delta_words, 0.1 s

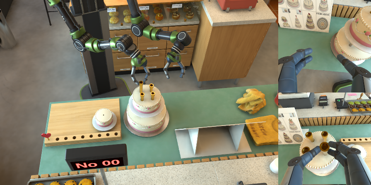R 2 1056 935, 9 69 -72, -99 -2 -15, 16, tips 0 -18 145, 12 18 146, -12 14 147. L 214 1152 1069, 7 74 -66, -99 0 -11, 64, tips 0 41 146, 12 -40 147, -12 -40 147. Base. Camera 2169, -1 78 63, 100 1 0

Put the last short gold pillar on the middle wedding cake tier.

R down 29 tipaway 0 close 15t500506498i500496499m500495498 L right 0 close 1t500500500i500500500m500500500 B500500500
